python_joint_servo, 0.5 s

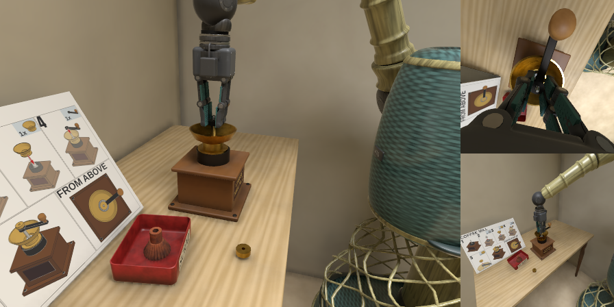R joints 154 -8 37 94 -11 -60 -40, 650 160 214, 0 0 -100, -99 14 0, 20. Torso joints 459. Camera 559 778 388, 8 -92 -39, -99 -10 3
arm.servo_j([2.687, -0.146, 0.641, 1.646, -0.186, -1.050, -0.695])
arm.gripper.move(0.020)
torso.move(0.459)

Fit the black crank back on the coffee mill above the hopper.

arm.gripper.move(0.040)
